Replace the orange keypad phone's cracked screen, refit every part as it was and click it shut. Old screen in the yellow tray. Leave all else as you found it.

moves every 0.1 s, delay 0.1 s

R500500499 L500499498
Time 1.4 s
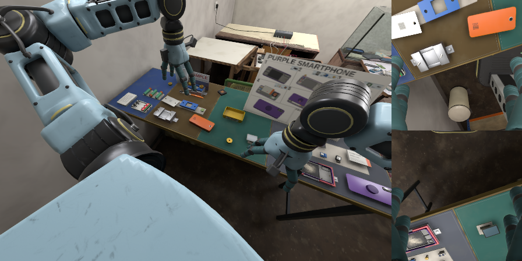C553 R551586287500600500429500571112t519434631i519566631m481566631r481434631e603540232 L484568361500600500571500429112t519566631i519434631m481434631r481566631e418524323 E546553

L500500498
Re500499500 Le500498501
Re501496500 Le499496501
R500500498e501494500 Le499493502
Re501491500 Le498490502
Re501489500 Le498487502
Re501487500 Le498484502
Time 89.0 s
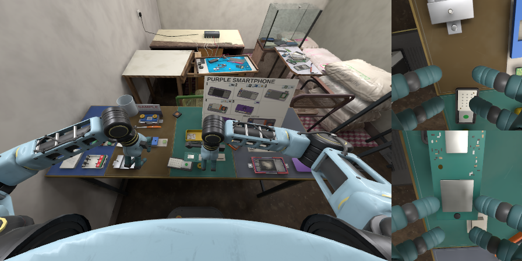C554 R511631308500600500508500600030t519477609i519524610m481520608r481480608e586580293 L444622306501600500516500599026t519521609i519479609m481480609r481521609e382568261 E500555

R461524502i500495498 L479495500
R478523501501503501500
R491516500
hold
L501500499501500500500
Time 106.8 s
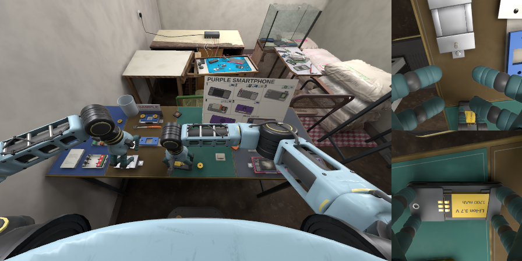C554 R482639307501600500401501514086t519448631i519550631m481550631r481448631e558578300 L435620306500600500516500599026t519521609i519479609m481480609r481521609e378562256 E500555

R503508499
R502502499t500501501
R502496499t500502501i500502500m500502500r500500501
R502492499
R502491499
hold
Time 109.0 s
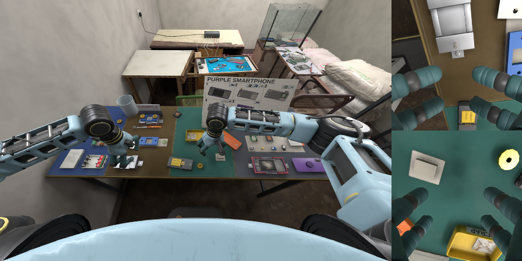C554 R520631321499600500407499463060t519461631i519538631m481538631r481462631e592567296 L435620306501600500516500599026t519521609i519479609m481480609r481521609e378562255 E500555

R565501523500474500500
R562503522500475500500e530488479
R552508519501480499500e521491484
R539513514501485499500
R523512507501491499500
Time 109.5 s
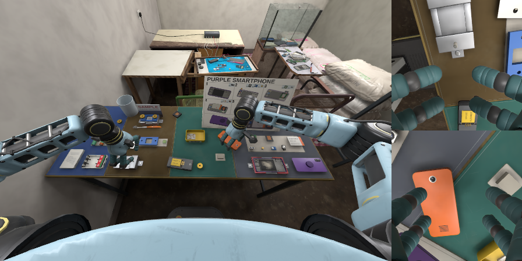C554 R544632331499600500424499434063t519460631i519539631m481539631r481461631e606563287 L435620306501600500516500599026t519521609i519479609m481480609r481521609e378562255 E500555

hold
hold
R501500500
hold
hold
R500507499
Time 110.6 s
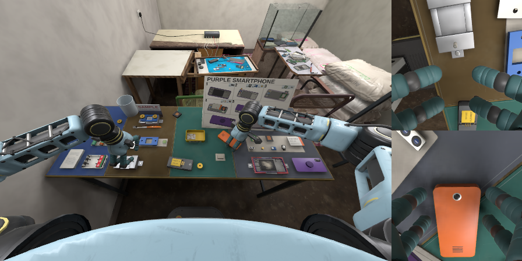C554 R550641333500600500430500429063t519460631i519539631m481539631r481461631e607565286 L435620306500600500516500599026t519521609i519479609m481480609r481521609e378562255 E500555

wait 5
R500500499
hold
hold
Rt500512500i500489500m500489500r500511500
Rt500506500i500492500m500492500r500508500
R500500499t500513498i500479496m500479496r500521496
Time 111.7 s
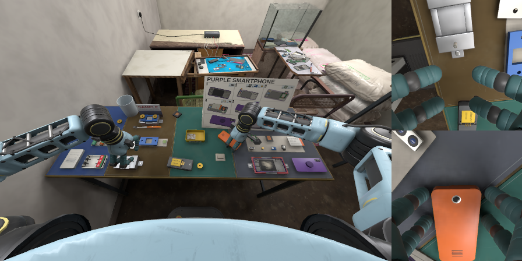C554 R550642333500600500430500429054t519466631i519536631m481536631r481465631e607565286 L435620306500600500516500599026t519521609i519479609m481480609r481521609e378562255 E500555

Rt500520495i500468490m500468490r500531491
Rt500522494i500466489m500467489r500533489
Ri500468489
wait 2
R500495499
R499490499
R494479497500498500500
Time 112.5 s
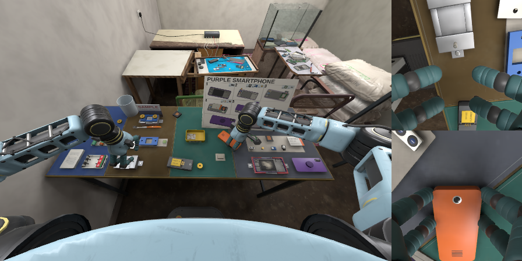C554 R550641333500600500430500429047t519469630i519532631m481532631r481469631e607565286 L435620306500600500516500599026t519521609i519479609m481480609r481521609e378562255 E500555

R486471493500495500500
R468471486500490500500
R452478479500486500500
R439487474500483500500e471502524
R433494471500481500500e464503527
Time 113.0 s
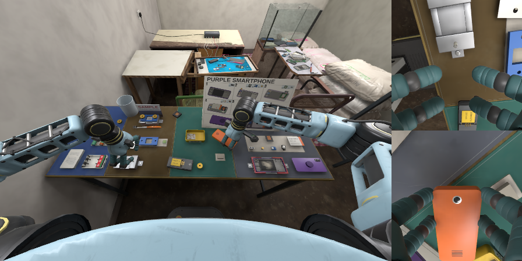C554 R539632329500600500438500422047t519469630i519532631m481532631r481469631e605563288 L435620306500600500516500599026t519521609i519479609m481480609r481521609e378562255 E500555

R431498470500480500500
R431499469500480501500
R431500469500479501500
R430500469500479501500
R431499470500480501500
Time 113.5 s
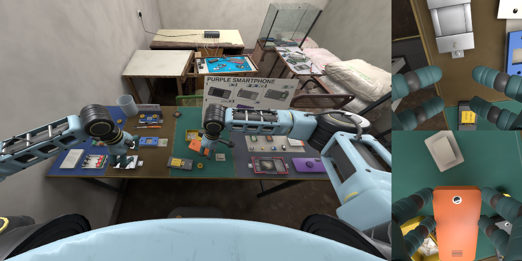C554 R513631317500600500461500408047t519469630i519532631m481532631r481469631e589565298 L435620306500600500516500599026t519521609i519479609m481480609r481521609e378562255 E500555

R433499470500481501500
R443499474500483501500
R455499479500487501500
R473499487501492501500
R486499493
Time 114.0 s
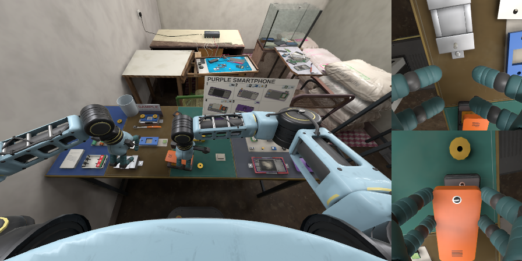C554 R490631307500600500484500401047t519469630i519532631m481532631r481469631e567568303 L435620306500600500516500599026t519521609i519479609m481480609r481521609e378562255 E500555

hold
R500500499500499501500
R501500499
hold
hold
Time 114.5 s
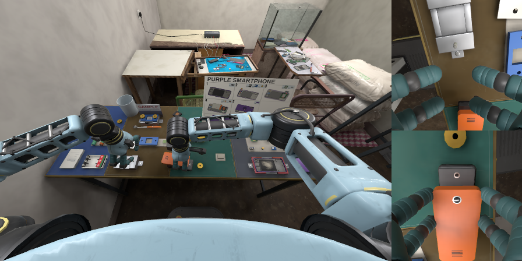C554 R487631306499600500486500401047t519469630i519532631m481532631r481469631e564568303 L435620306501600500516500599026t519521609i519479609m481480609r481521609e378562255 E500555

R507507498
R513514497
R514519497
R511519498
R506518499
R503516499
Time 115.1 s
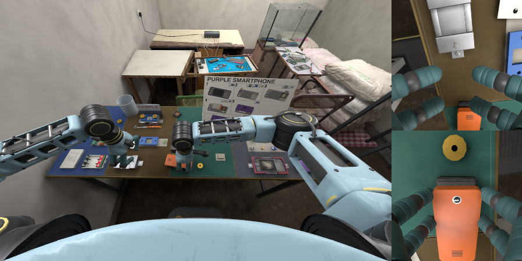C554 R490636305499600500486500401047t519469630i519532631m481532631r481469631e567570303 L435620306500600500516500599026t519521609i519479609m481480609r481521609e378562255 E500555

R501514499
R501512499
R501510499
R501511499
R501513500
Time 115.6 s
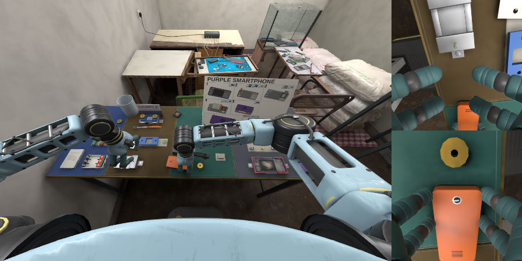C554 R491641306499600501486500401047t519469630i519532631m481532631r481469631e567573302 L435620306500600500516500599026t519521609i519479609m481480609r481521609e378562255 E500555

R501515500
hold
hold
R501511499
R501507499
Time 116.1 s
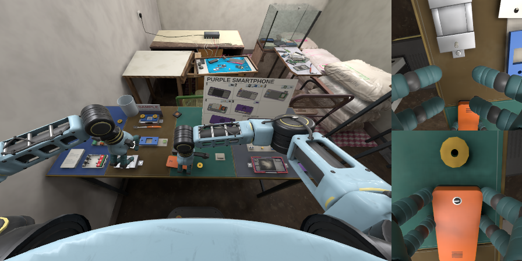C554 R490641306499600501487501401047t519469630i519532630m481532631r481469631e566573303 L435620307500600500516500599026t519521609i519479609m481480609r481521609e378562256 E500555

R501503499e499498501
R501500499
R501499499
hold
hold
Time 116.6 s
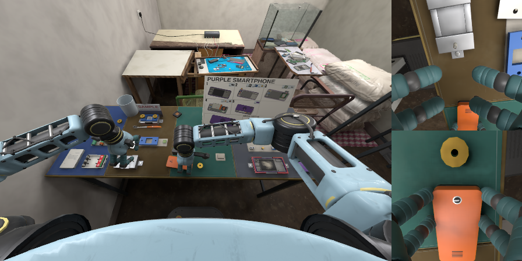C554 R491640305499600500486500401047t519469630i519532630m481532631r481469631e567572302 L435620306501600500516500599026t519521609i519479609m481480609r481521609e378562255 E500555

hold
Rt500510498i500483496m500483496r500517496
Rt500501500i500500499m500501500r500501500
Rt500498500i500502500m500502500r500498500
Rt500496500i500504500m500504500r500496500
Rt500493500i500506500m500506500r500493500
Rt500493500i500506500m500506500r500493500
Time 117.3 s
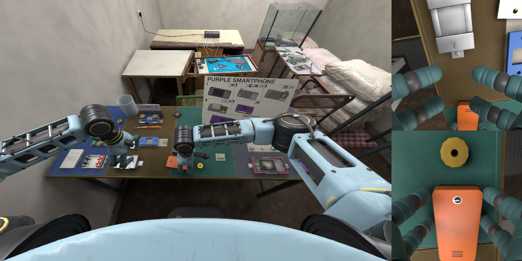C554 R491641305499600500486500401054t519466630i519536630m481535631r481466631e567572302 L435620306501600500516500599026t519521609i519479609m481480609r481521609e378562255 E500555

Rt500496501i500503501m500504501
Rm500501500r500498500
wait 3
R501499499
R501494499
R501485499
R506474498
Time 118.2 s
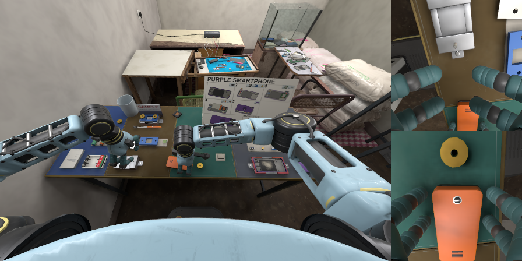C554 R491640305499600500486500401063t519461631i519540631m481539631r481460631e567572302 L435620306501600500516500599026t519521609i519479609m481480609r481521609e378562255 E500555

R514464494
R524457490
R530451488
R531453487
R526459489
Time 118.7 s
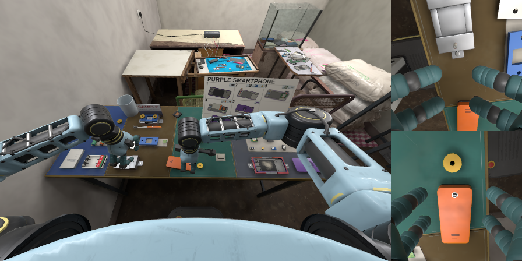C554 R496627303499600501486501401063t519461631i519540631m481539631r481460631e574566303 L435620306501600500516500599026t519521609i519479609m481480609r481521609e378562255 E500555

R519471492
R511484495
hold
hold
hold
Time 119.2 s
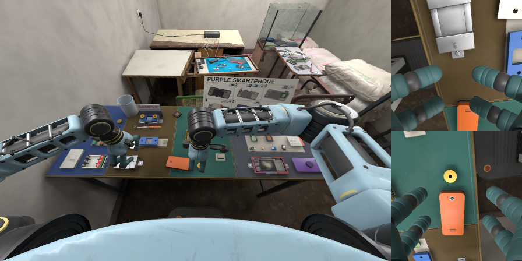C554 R503616301499600501486501401063t519461631i519540631m481539631r481460631e580561303 L435620306501600500516500599026t519521609i519479609m481480609r481521609e378562255 E500555

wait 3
R502499498
hold
hold
R501500499
hold
hold
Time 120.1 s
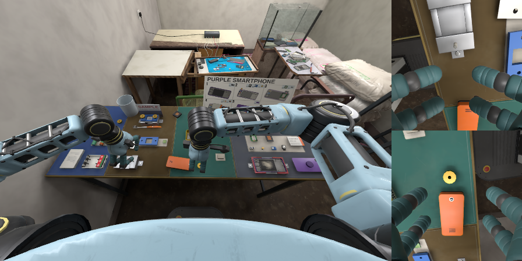C554 R504616300499600500486500401063t519461631i519540631m481539631r481460631e581561302 L435620306500600500516500599026t519521609i519479609m481480609r481521609e378562255 E500555

hold
hold
hold
hold
hold
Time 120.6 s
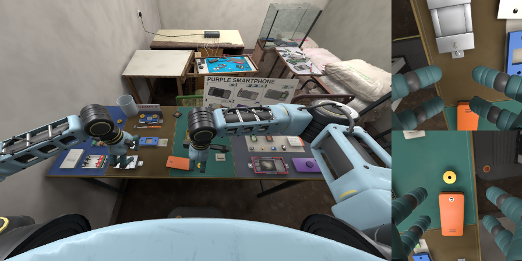C554 R504616300499600500486500401063t519461631i519540631m481539631r481460631e580561302 L435620306500600500516500599026t519521609i519479609m481480609r481521609e378562255 E500555

done
